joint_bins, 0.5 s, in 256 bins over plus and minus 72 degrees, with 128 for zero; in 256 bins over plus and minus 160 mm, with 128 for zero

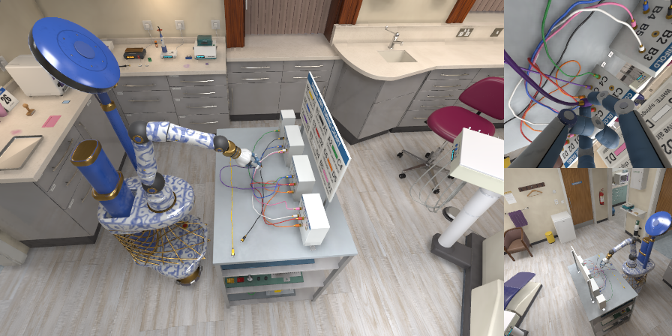R joints -4 1 -6 108 12 26 -15, 598 9 1054, 70 7 -71, 71 7 70, 18, tips 0 29 101, 11 2 147, -11 1 147. Torso joints 410. Base. Camera 496 -793 1968, 6 65 -75, 100 -7 2

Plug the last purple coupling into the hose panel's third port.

148 135 119 121 159 135 86 5 128 128 128 128 128 128 128 128 128 128 128 128 128
